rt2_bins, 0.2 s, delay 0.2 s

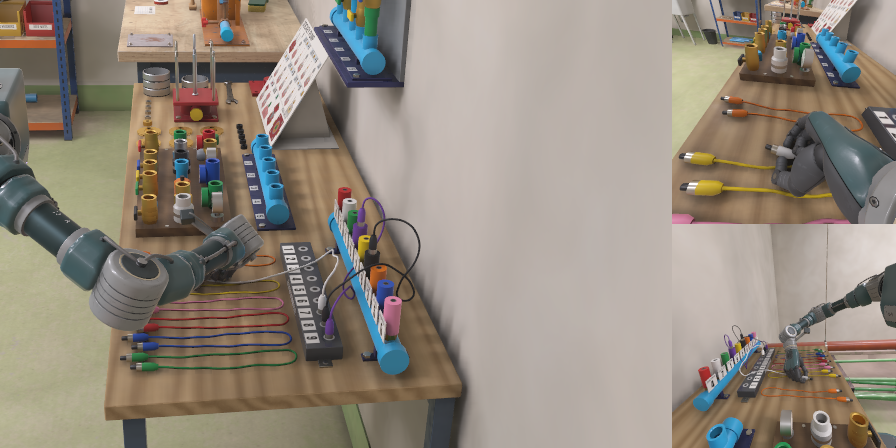R 416 17 -2, -48 14 -87, 29 96 0, 6, tips 18 31 107, 18 62 108, 7 43 74, -10 40 66, -21 39 59. Base. Camera 369 -1564 915, 18 88 -44, 98 -18 5

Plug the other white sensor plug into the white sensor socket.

0 128 128 128 128 128 128 253 129 131 125 129 125 125 128 128 127 128 128 128 128 128 128 128 128 128
